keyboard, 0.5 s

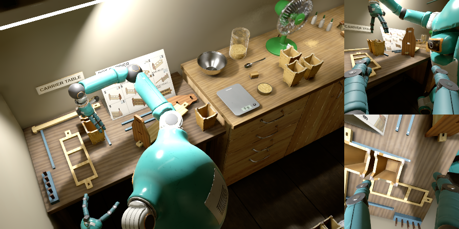R -430 1246 1049, 9 99 6, 75 -2 -66, 126, tips 0 -75 146, 12 74 147, -12 74 147. L -347 1339 661, 24 1 97, 97 0 -24, 126, tips 0 75 145, 12 -74 147, -12 -74 147. Base. Camera 1443, -2 75 66, 100 2 0

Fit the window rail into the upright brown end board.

R> a67 f23 s38 i3 e28 j1
